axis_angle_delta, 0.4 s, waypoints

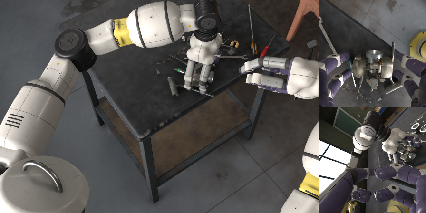R 818 120 354, -37 86 -35, 62 -5 -78, 0, tips 0 0 235, 29 18 173, -29 18 173, -29 -18 173. L 871 361 45, 1 0 -100, -87 -49 -1, 138, tips 30 81 235, 29 -82 235, -29 -81 235, -29 81 235. Camera 181 -319 1362, 29 43 -85, 78 -62 -4

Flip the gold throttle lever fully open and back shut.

right position: 0.0 0.0 0.0; thumb: 0.0 0.0 -0.1; index: 0.0 0.0 0.0; middle: 0.0 0.0 0.0; ring: 0.0 0.0 0.0
left position: 0.0 0.0 1.7; gripper: 13.6; thumb: 0.0 0.0 0.0; index: 0.0 0.1 0.0; middle: 0.0 0.0 0.0; ring: 0.0 0.1 0.0
